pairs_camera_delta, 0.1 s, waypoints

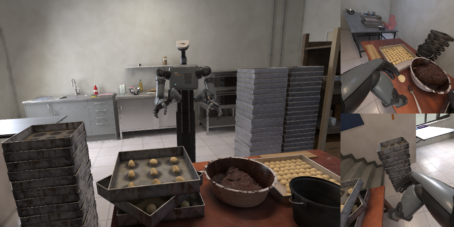R -78 4 1618, 1 83 -55, -94 19 27, 58, tips 17 10 124, 27 84 125, 6 84 125, -16 84 121. L 321 12 1523, -27 83 -48, -96 -21 17, 58, tips 17 -9 124, 27 -84 125, 6 -84 125, -16 -85 121. Base. Camera 722, -4 -97 -23

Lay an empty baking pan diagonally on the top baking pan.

R: position x=-2 y=+2 z=+0 rotation rx=+0.4 ry=+0.2 rz=+0.2 grip=+1 thumb thumb_x=+0 thumb_y=+0 thumb_z=+0 index index_x=+0 index_y=+0 index_z=+0 middle middle_x=+0 middle_y=-1 middle_z=+0 ring ring_x=+0 ring_y=+0 ring_z=+0 | L: position x=-2 y=+1 z=-1 rotation rx=+0.2 ry=+0.5 rz=+0.2 grip=+1 thumb thumb_x=+0 thumb_y=+0 thumb_z=+0 index index_x=+0 index_y=-1 index_z=+0 middle middle_x=+0 middle_y=+0 middle_z=+0 ring ring_x=+0 ring_y=+0 ring_z=+0 | base forward=+9 left=+0 turn_left=-0.6
